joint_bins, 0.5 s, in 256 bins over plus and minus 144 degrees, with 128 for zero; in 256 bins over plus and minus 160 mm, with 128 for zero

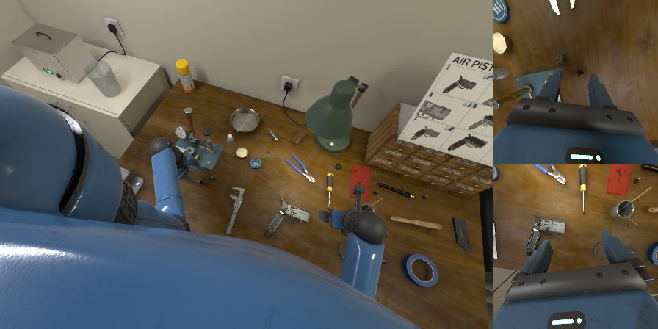R joints -4 -22 129 2 -85 165, 379 -186 220, 37 6 -93, 32 -95 7, 94. L joints 39 1 83 20 -93 27, 382 365 85, 11 -34 -93, -91 36 -23, 51. Torso joints 816. Base. Head 22 63. Camera 89 23 962, 42 17 -89, 37 -93 0

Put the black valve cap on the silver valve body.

128 128 128 128 128 128 255 134 135 112 137 127 149 139 128 128 128 128 128 128
